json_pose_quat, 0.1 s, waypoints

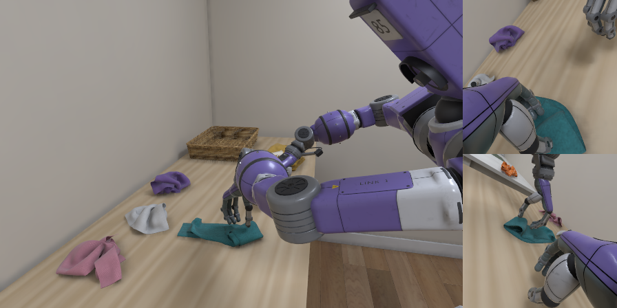R 468 -359 868, 14 15 -98, 67 71 21, 28, tips 15 25 124, 21 68 125, 4 69 125, -12 69 122. L 548 -154 854, -14 11 -98, -78 61 17, 38, tips 15 -20 124, 21 -73 125, 4 -74 125, -13 -74 122. Base. Camera 354 653 1333, 25 -92 -30, -97 -26 -3
{"right": {"position": [0.468, -0.359, 0.868], "rotation": [0.037, 0.365, 0.925, 0.098], "gripper": 0.028, "thumb": [0.015, 0.025, 0.124], "index": [0.021, 0.068, 0.125], "middle": [0.004, 0.069, 0.125], "ring": [-0.012, 0.069, 0.122]}, "left": {"position": [0.548, -0.154, 0.854], "rotation": [0.038, 0.436, -0.895, -0.079], "gripper": 0.038, "thumb": [0.015, -0.020, 0.124], "index": [0.021, -0.073, 0.125], "middle": [0.004, -0.074, 0.125], "ring": [-0.013, -0.074, 0.122]}, "base": [0.000, 0.000, 0.000]}

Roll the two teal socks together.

{"right": {"position": [0.469, -0.360, 0.868], "rotation": [0.037, 0.368, 0.924, 0.096], "middle": [0.004, 0.068, 0.125]}, "left": {"position": [0.548, -0.153, 0.834], "rotation": [0.036, 0.433, -0.898, -0.073], "middle": [0.004, -0.075, 0.125]}}
